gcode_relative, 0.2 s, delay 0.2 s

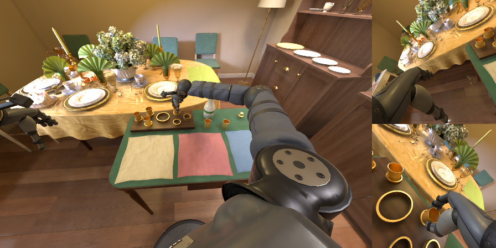R 646 -387 870, 0 0 -100, 96 -26 0, 30, tips 17 23 125, 24 68 125, 6 68 125, -10 43 56, -22 41 51. L 641 160 1023, 0 0 -100, -97 26 0, 96, tips 15 12 123, 21 -106 124, 4 -106 125, -13 -107 122, -28 -104 102. Base. Head -38 45. Camera 114 -50 1357, 56 -43 -71, -61 -79 0

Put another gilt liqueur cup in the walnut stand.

T1 G91 G1 X0.0 Y0.0 Z0.0 A0.0 B0.0 C0.0 S37.2
T1 M100 (thumb) -0.3 -3.0 0.1
T1 M100 (index) 0.2 3.7 0.1
T1 M100 (middle) 0.0 4.0 0.3
